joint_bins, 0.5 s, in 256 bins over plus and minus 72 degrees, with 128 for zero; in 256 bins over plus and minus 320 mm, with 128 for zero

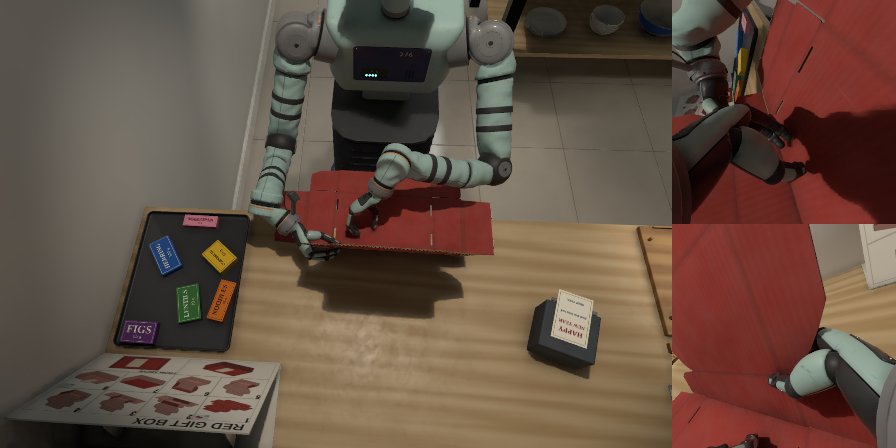R joints 31 14 7 98 90 -87 66, 544 -108 929, -13 94 -33, 98 7 -18, 0, tips 14 33 104, 18 45 106, 4 42 105. L joints 54 21 -50 112 55 -97 24, 464 -40 879, 44 19 -88, -30 95 6, 31, tips 13 -18 104, 18 -62 106, 3 -61 105. Torso joints 222. Base. Camera 961 -50 1924, -43 -6 -90, -8 100 -3

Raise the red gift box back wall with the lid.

117 127 128 133 140 144 80 0 127 127 128 128 128 128 128 128 128 128 128 128 127 128 128 128 111 128 128 128 128 128 128 128 128 128 128 128 128 128
